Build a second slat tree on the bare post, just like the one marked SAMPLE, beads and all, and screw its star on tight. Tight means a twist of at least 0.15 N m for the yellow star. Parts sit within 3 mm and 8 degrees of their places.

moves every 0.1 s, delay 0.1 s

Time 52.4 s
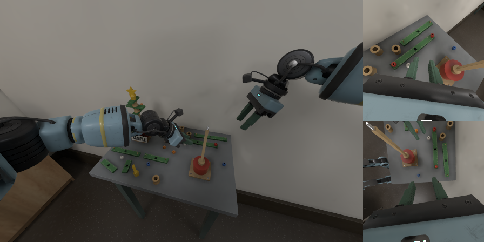C539 R554574340463593503510501599043e621524275 L507604349565571528540500408026e409550295 E500538

R476539522501505505500 L449485489e455492476
R476539522502504505500 L452486489e459494475
R477540522502504504500 L462489491e468496478
R478539521501504504500 L473492494
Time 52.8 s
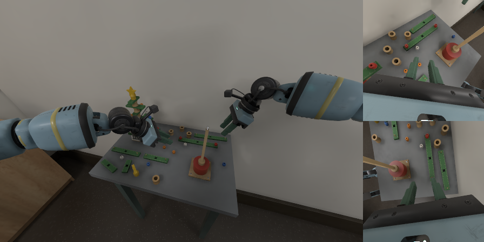C539 R543591350457590507516500599038e614532283 L485597344565571528540500408026e390547285 E500538

R479539520501504504500 L486495498
R481539518501504504500
R487532513501503503500e486518509 L500500500
R494523507e491510505
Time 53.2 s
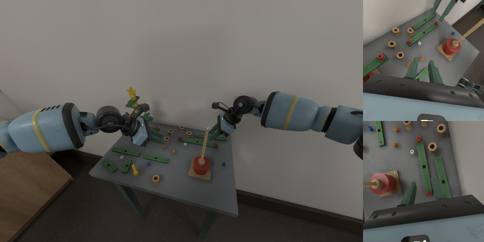C539 R534608358452587510522501598038e605543290 L480596342565571527539500408026e384546280 E500538

R497511503
hold
hold
hold
R501509500
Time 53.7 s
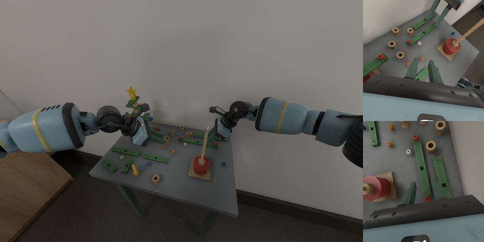C539 R532613359451587511523501597038e602546292 L480596343565571527539500408026e384546281 E500538

R500518500
R500520500
R500516500
R500512500
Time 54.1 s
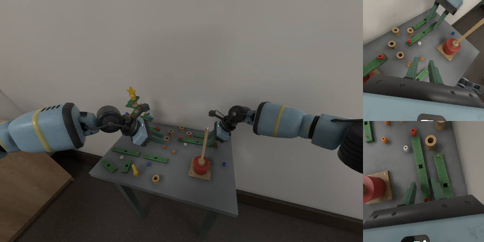C539 R533620360451587511523501597038e601550292 L480596343565571527539500408026e384546281 E500538

R500507500
R500503500
hold
R500500500500501500462
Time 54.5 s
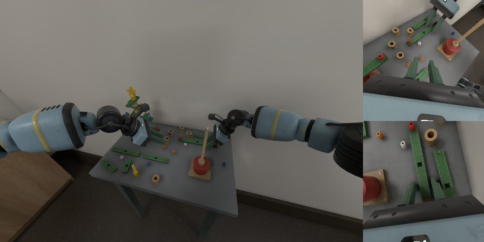C539 R533622359451587511523501597038e601552292 L480596343565571527539500408026e384546281 E500538

hold
hold
hold
hold
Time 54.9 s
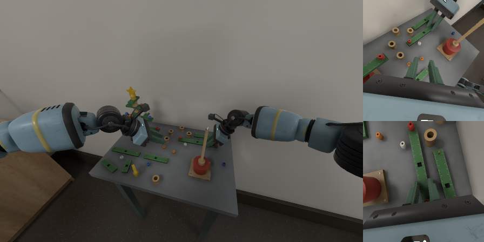C539 R532622360451587511524501597022e601551292 L480596343565571527539500408026e384546281 E500538

hold
R501489498
R501477496
R502465491
R503458485
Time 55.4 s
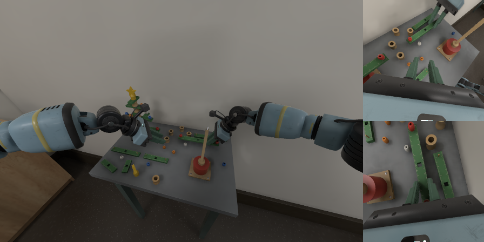C539 R533613357452587511524500597022e604546291 L480596343565571527539500408026e384546281 E500538

R502454481e517470488
R500455480
R498455480
R495455480
